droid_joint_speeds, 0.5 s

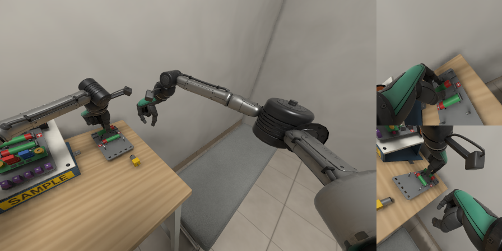R joints 96 28 -81 69 89 -59 -8, 659 -56 938, 0 0 -100, 67 74 0, 14, tips 16 26 124, 15 67 126, 7 43 74, -10 40 66, -21 39 60. L joints 94 20 -81 65 46 -82 74, 698 117 909, 0 0 -100, -88 -47 0, 7, tips 15 -32 124, 15 -63 125, 6 -45 63, -10 -43 56, -22 -42 50. Torso joints 202. Base. Head -20 26. Camera 165 -32 1266, 75 -31 -58, -34 -94 6

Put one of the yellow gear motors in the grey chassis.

[-0.07, 0.02, 0.10, 0.13, 0.30, -0.17, -0.63, 0.83, 0.000, 0.000, 0.000, 0.000, 0.005, 0.000, 0.000, 0.000, 0.000, 0.000, 0.000, 0.000, 0.000, 0.000, 0.000, 0.06, -0.01, 0.05, -0.01, 0.02, -0.07, -0.05, 0.88, 0.000, 0.008, 0.000, 0.000, -0.005, 0.000, 0.000, 0.006, 0.013, 0.000, 0.005, 0.009, -0.001, 0.004, 0.009, -0.001, 0.000, 0.000, 0.000, 0.00, 0.00]
